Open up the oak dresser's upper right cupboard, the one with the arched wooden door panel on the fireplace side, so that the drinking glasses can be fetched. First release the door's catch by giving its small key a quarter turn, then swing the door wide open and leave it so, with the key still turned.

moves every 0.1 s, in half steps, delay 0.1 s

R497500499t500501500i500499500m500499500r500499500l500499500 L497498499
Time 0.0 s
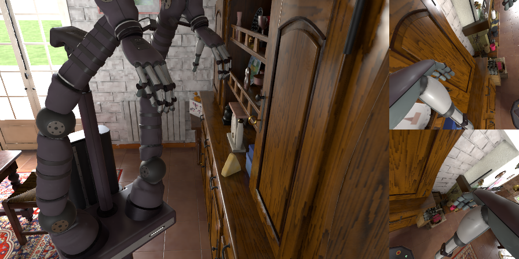C526 R472553399500600500568500427114t515476637i521609641m504609641r487610636l472611618e401573412 L510552470500600500432500573114t515524637i521391641m504391641r487390636l472389618e452577506

R501502504498494501500t500511502i500488500m500488500r500488500l501490503 L497506509
R508506510496486501500t500512502l501489502 L496516525
R516512522493474504500t500516501i500489500m500488500r500488500l500486501 L492528547
R523518530490466508500t500514500i500488500m500488500r500488500l500488500 L492536564
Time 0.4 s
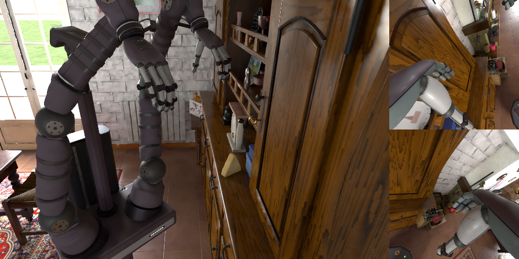C526 R473553400499600498572499430096t515487639i521598641m504598641r487599636l473600621e400573412 L510554473500600500432500573114t515524637i521391641m504391641r487390636l472389618e451577507

R529522537488460508500t500512500i500488500m500488500r500488500l500488500 L491542575
R532524538487458506500t500512500i500488500m500488500r500488500l500488500 L492546578
R531524536487458504500t500511500i500488500m500488500r500488500l500488500 L493548580
R529524537487456504500t500510500i500488500m500488500r500488500l500488500 L492548578
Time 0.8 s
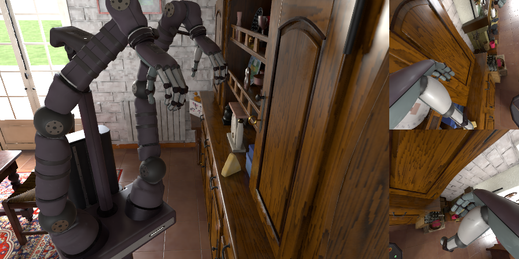C526 R479557406496599490586499450064t515504640i521583641m504583641r488583636l473583621e399573412 L509562486500600500432500573114t515524637i521391641m504391641r487390636l472389618e443581515

R530524539489456504500t500507500i500488500m500488500r500488500l500490500 L491544575
R530524539489456504500i500495500m500495500r500495500l500495500 L492538566
R530524539488456502500t500504500i500495500m500495500r500495500l500497500 L494530552
R531526536488456502500t500495500i500499500m500499500 L496522537
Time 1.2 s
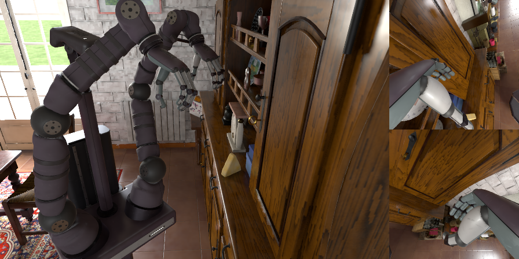C526 R484562413497598481597498475043t515513640i521571641m504571641r488571636l473572621e397573411 L507570499500600499432500573114t515524637i521391641m504391641r487390636l472389618e437586522

R531524536487456500500t500505499i500492498m500495499 L497514522
R531526536487458500500t500501500i500498500m500498500 L497506509
R530524539489458497500
R529526537489456497500t500504500i500499500m500499500
